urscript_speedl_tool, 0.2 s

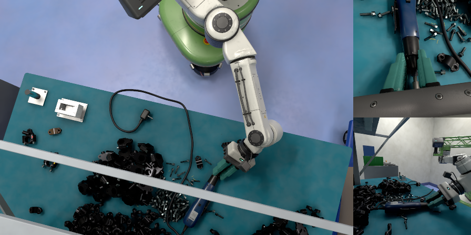R 129 986 -47, -59 58 -57, -80 -32 50, 22. Camera 1768, -2 99 15, 100 2 0

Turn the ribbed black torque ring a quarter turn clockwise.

speedl(in_tool([-0.003, 0.008, 0.003, 0.40, -0.02, 0.47]), a=5)
rq_move(222)
